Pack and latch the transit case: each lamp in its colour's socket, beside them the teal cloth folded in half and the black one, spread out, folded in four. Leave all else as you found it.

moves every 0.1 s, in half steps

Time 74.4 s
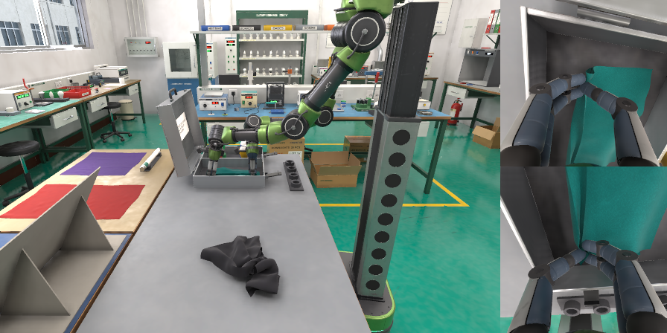C523 R502648578500600500500500600000t500494641i512507644m488508645e586585616 L453648578479598505494493600000t500503640i512494643m488494644e545574530

hold
hold
hold
hold
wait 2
L500498500
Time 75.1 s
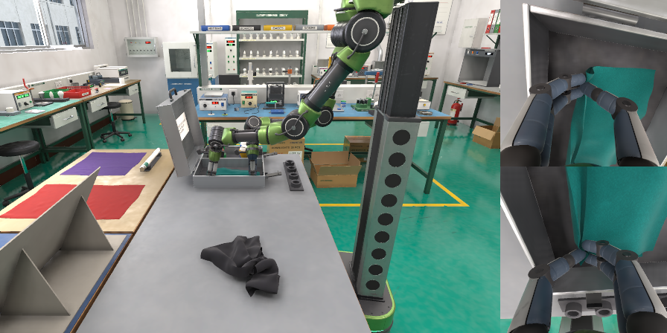C523 R502648577500600500500500600000t500494641i512507644m488508645e586585616 L453649577479598505494493600000t500503640i512494643m488494644e545574530

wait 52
Rt500518490 Lt500484491
Rt500510495i500491496m500490495 Lt500491496i500507497m500509496
Rt500496502i500504501m500503500 Lt500506502i500495501m500496500
Rt500485504i500513503m500512502 Lt500517505i500486503m500487502
Rt500483505i500515503m500514502 Lt500520505i500485503m500485502
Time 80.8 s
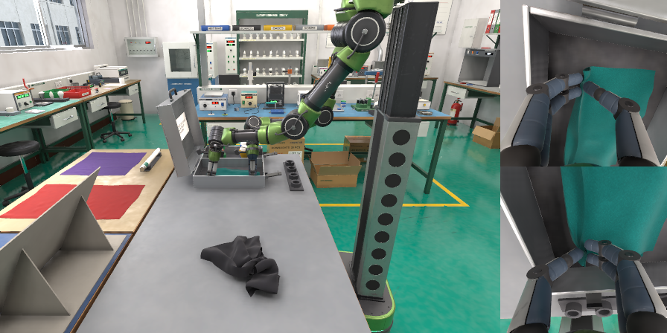C523 R502648577500600500500500600009t500487644i512513645m488513645e586585616 L453649577479598505494493600008t500512643i512487645m488487645e545574530

Rt500485503i500513502 Li500488502
Rt500494501i500506501m500506501 Lt500507501i500494501m500494501
Rm500502500 Lt500501500i500498500
R502490499t500497500i500504500m500504500 L502492501t500504500i500496500m500496500
R502446499t500496500m500504500 L502450501
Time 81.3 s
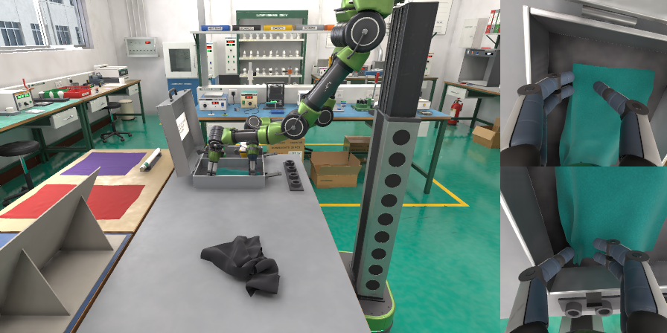C523 R502648577500600500500500600030t500476646i512523647m488523647e586585616 L453648577479598505494493600030t500524645i512477646m488477646e545574530

R502396501 L504404499t500504500i500496500m500496500
R506358513t500494500i500506500m500506500 L512366492t500506500i500493500m500493500
R515350531t500495500 L525360480t500504500i500496500m500496500
R532374568502504499500 L556398456496508495500t500505500i500495500m500495500
R549406602502508499500m500502500 L584444432495516489500t500504500i500496500m500496500
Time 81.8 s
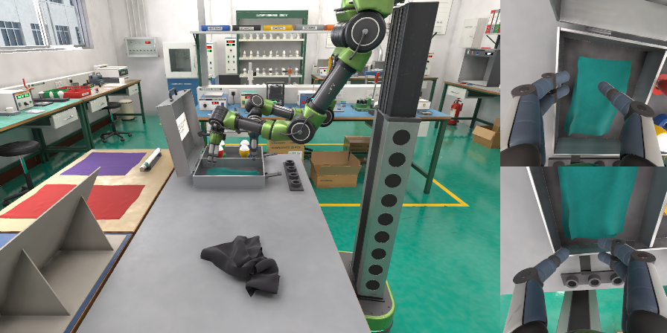C523 R505622583499600500501500600043t500469646i512529647m488529647e587586617 L457625573480598505496494600043t500531645i512471647m488471646e551577527

R564436631501510498500 L606490415494520485500
R569454644499510498500 L616514405494522485500t500503500i500497500m500497500
R571462650500510500500 L619526402494522485500
R574466651499514504500 L619530401492522486500t500502500i500498500m500498500
R574468651500520513500 L619530402493522483500m500498500
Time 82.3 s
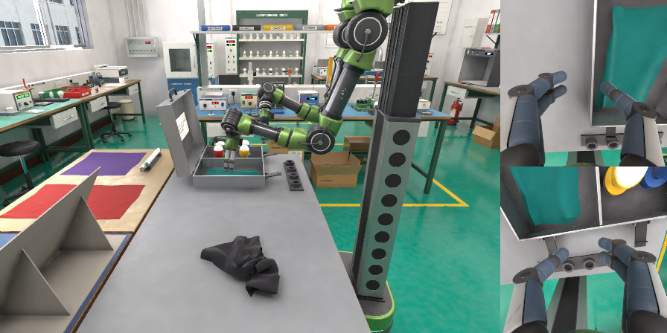C523 R518613612498600498509502600043t500469646i512530647m488530647e600588623 L480628555489599503511498599050t500534645i512467647m488467646e567585519

R574468651500528521500 L619532402493522483500t500502500i500498500m500498500
R576468651501532525500 L621532402493522483500i500498500m500498500
R575468649504536528500 L615530408494520485500
R575468649508536529500 L585522433495516489500
R570470640510536528500 L548512463
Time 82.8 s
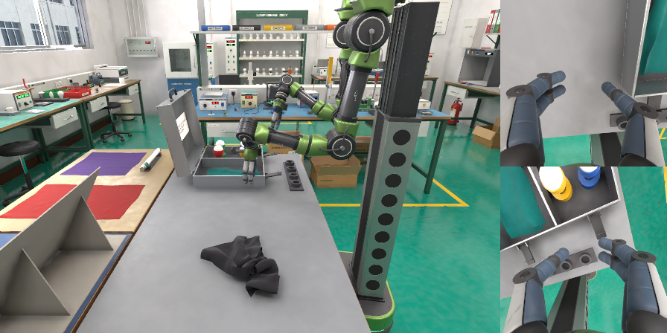C523 R532606642479598502530505595043t500469646i512530647m488530647e616589620 L502634537499600500524500597054t500536645i512465647m488465646e583588514

R553478603510526520500
hold
hold
hold
R502500501
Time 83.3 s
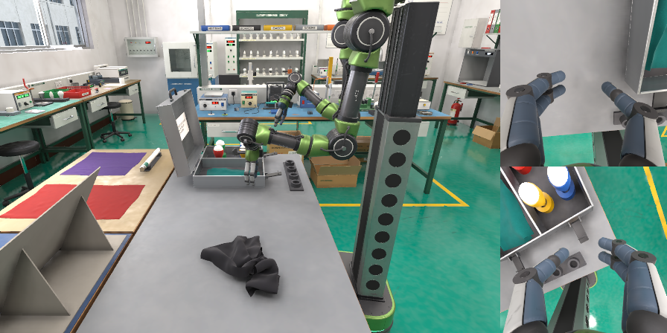C523 R536604652473596507538504592043t500469646i512530647m488530647e619588616 L503634536500600500525501597054t500536645i512465647m488465646e584588514

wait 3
R502500501
hold
hold
R502500499
hold
hold
B500503502
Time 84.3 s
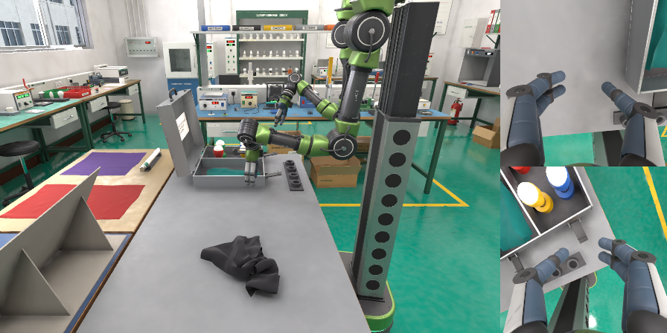C523 R537604652473596507538504592043t500469646i512530647m488530647e619588616 L503634536500600499525501597054t500536645i512465647m488465646e584588514

B500512505
B500524509
B500537513
L501502487 B500548518
B500557521
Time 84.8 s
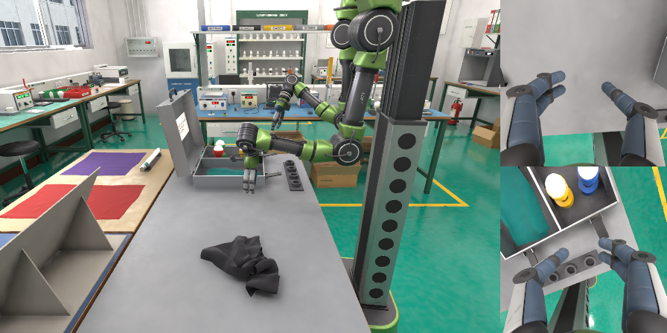C523 R530604632473596506534504594043t500469646i512530647m488530647e615588602 L502634514500600499520501598054t500536645i512465647m488465646e584588499

B500563524
B500565524
B500564524
B500561523
B500555521
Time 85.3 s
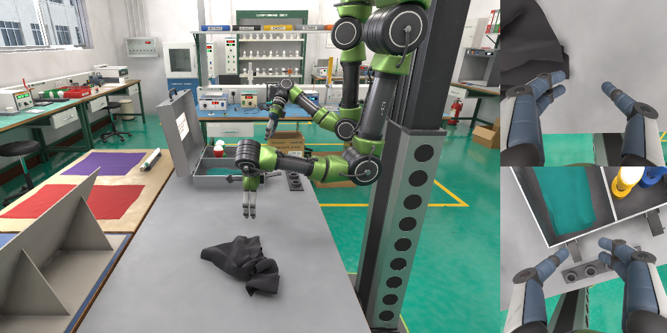C523 R520604590473596504526503597043t500469646i512530647m488530647e607588568 L502634470500600500512500599054t500536645i512465647m488465646e585588463

B500547518
B500536514
B500524509
B500511504
hold
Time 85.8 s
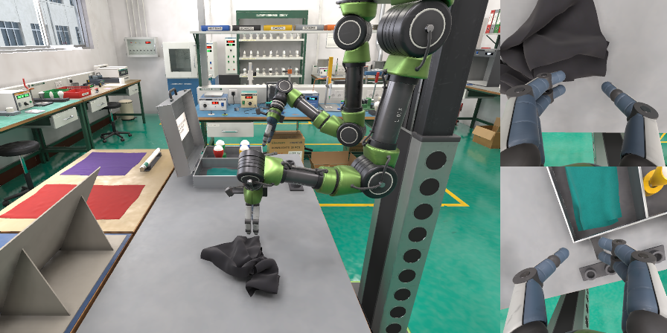C523 R517604572472596503522503597043t500469646i512530647m488530647e605588551 L503634452500600500508500600054t500536645i512465647m488465646e587588445

hold
hold
hold
hold
hold
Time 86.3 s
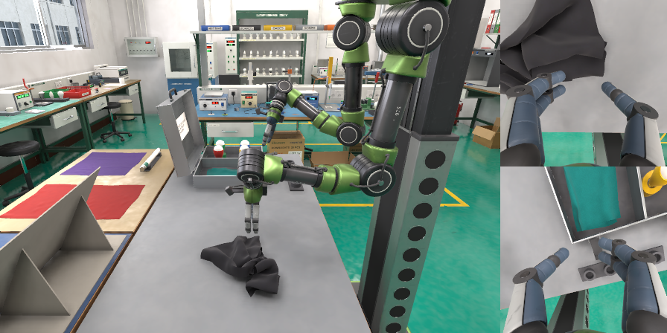C523 R517604573472596503522503597043t500469646i512530647m488530647e605588551 L503634453500600499508501600054t500536645i512465647m488465646e587588445

hold
hold
hold
L507542507500506500500
L512582513500510500500
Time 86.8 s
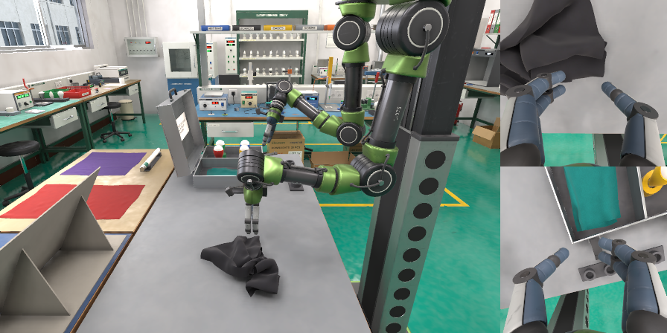C523 R517604573472596503522504597043t500469646i512530647m488530647e605588551 L504637454500600499510501600054t500536645i512465647m488465646e587588445

L513608511500510500500
L509602507
L504578502
L502554502
L502530500
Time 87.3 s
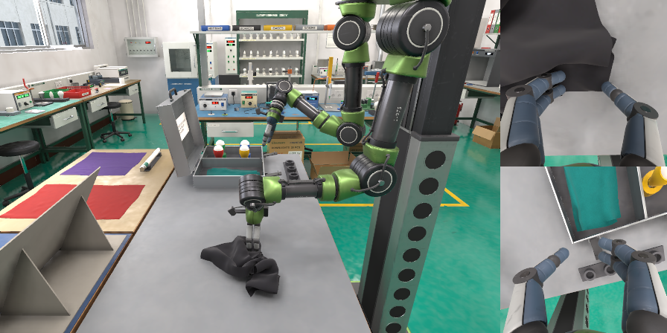C523 R517604573472596503522504597043t500469646i512530647m488530647e605588551 L505654455500600499513501599053t500536645i512465647m488465646e588588445

hold
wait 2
Lm500499501
hold
Lt500497500i500502500m500501501
L502504500t500490499i500507499m500507500
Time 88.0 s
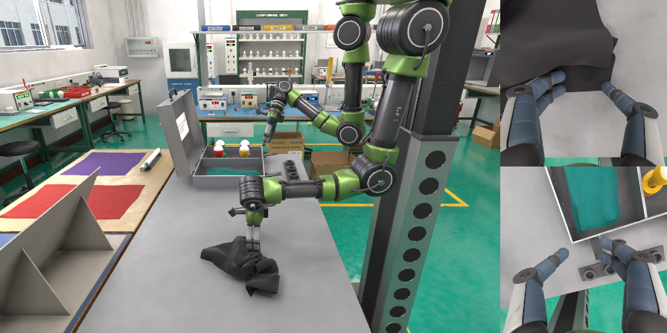C523 R517604573472596503522504597043t500469646i512530647m488530647e605588551 L505655455500600499513501599052t500535645i512466646m488466646e588588445

L502504500502502500500t500481495i500515497m500514498
Lt500472490i500523494m500523495
Lt500474490i500522494m500522494
Lt500485496i500514497m500515497
Lt500498502i500505500m500505500
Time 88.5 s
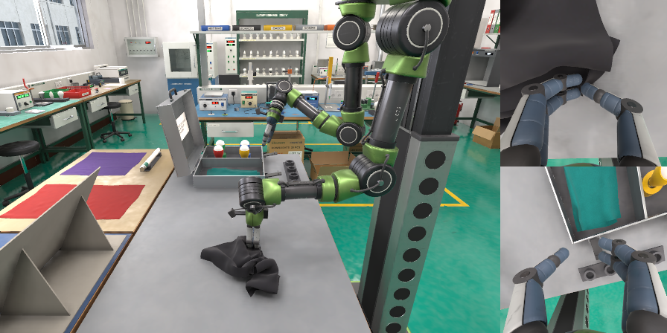C523 R517604573472596503522503597043t500469646i512530647m488530647e605588551 L505655455500600500514500599000t500505636i512490641m488490641e588588445

Lt500505506i500499503m500499503
L502498500500502500500t500506505i500497503m500498503
L502498500t500509504i500494503m500494503
Lt500510504i500493503m500493503
Lt500510503i500493502m500493502
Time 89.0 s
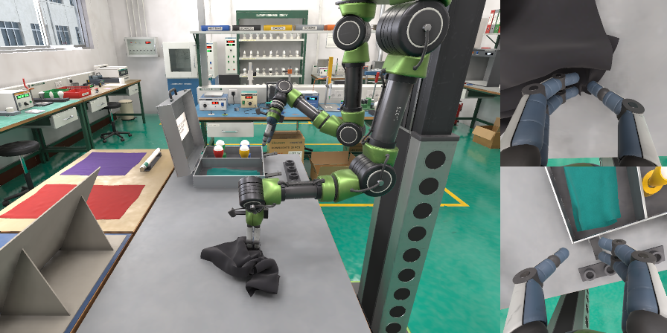C523 R517604573472596503522504597043t500469646i512530647m488530647e605588551 L505655455500600500515500599014t500516644i512484645m488485645e587588445

Lt500502501i500498501m500498501
Lt500496499i500503500m500502500
L502500500500502500500t500487496i500510498m500509498
Lt500479491i500517494m500516494
Lt500477488i500519492m500519492
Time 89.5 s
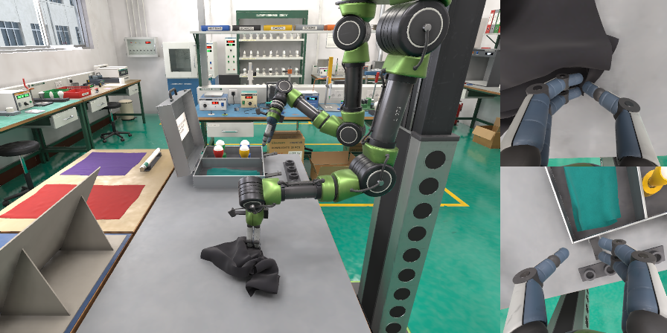C523 R517604573472596503522503597043t500469646i512530647m488530647e605588551 L505655455500600500516500599000t500505640i512492643m488491643e587588445

Lt500482490i500516493m500516493
hold
Lm500515494
L502500500500502500500i500515493
Lt500483491
hold
Lm500515493
hold
Lt500482490i500516493
L502492500
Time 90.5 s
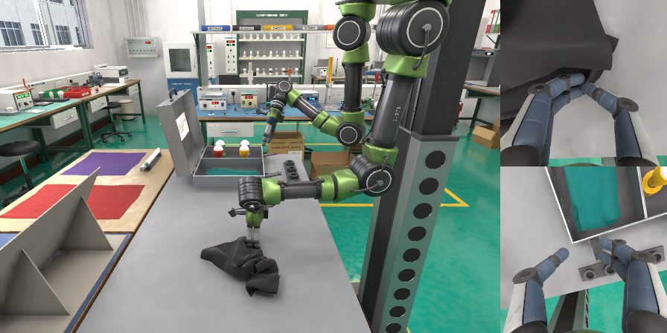C523 R517604573472596503522504597043t500469646i512530647m488530647e605588551 L505655455500600500517500599000t500505641i512493644m488493644e587588445

L502460500
L502422502m500516492
L501392506
L499378512500500502500
L497366525501500506500
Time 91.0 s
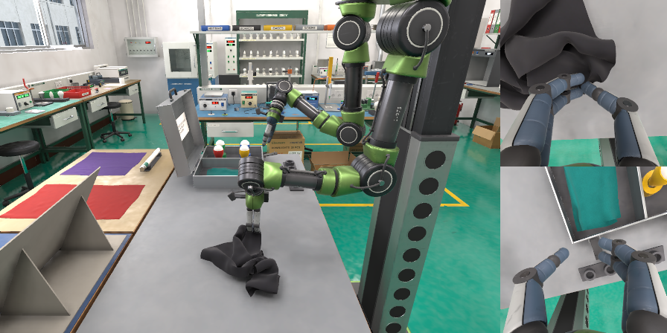C523 R517604573472596503522503597043t500469646i512530647m488530647e605588551 L505638456499600500517500599000t500505641i512493644m488493644e588588445

L497356541503502512500
L495348557506502519500
L494344571511502523500
L493344579515502524500
L492342584519502524500
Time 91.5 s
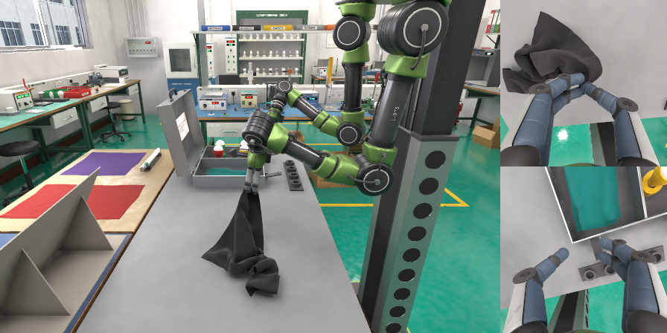C523 R517604573472596503522503597043t500469646i512530647m488530647e605588551 L502608468485599505518497598000t500505641i512493644m488493644e587588446

L492344584525502521500
L490344584528504519500
L490344584532508514500
L490342584533512510500i500517492
L490342582533516504500
